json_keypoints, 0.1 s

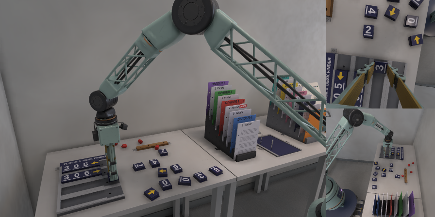R 784 416 64, -1 -2 -100, -96 26 1, 49. Base. Camera -17 749 639, 75 -58 -31, -61 -79 0
{"arm": {"points": [786.0, 419.3, 183.5, 817.4, 407.3, 63.4, 751.4, 425.4, 63.8]}, "base": [0.0, 0.0, 0.000]}

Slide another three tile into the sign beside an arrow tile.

{"arm": {"points": [788.8, 426.8, 170.0, 817.3, 418.7, 50.0, 760.2, 434.3, 50.0]}, "base": [0.0, 0.1, 0.000]}
